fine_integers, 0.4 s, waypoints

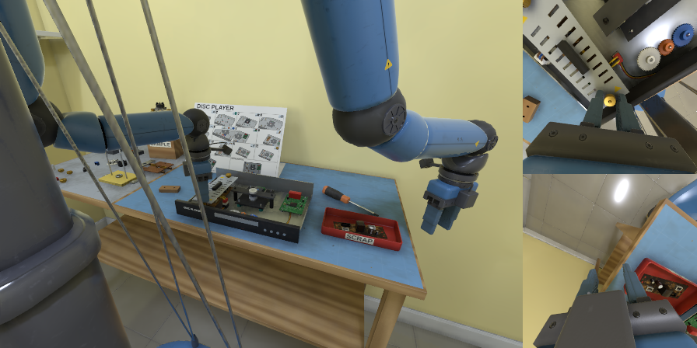R 405 -546 72, 0 0 -100, -62 78 0, 46. L 335 81 63, 0 0 -100, -73 -68 0, 26. Base. Camera -198 -301 436, 85 31 -43, 35 -94 1
40498,-54637,7226,10374,-29638,-8,4644,33474,8125,6276,-28783,12579,-14,2555,0,0,0

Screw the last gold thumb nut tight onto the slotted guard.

40499,-54637,7228,10376,-29638,-10,4644,33487,8117,6251,-29401,11055,-11,2555,3,-10,-1
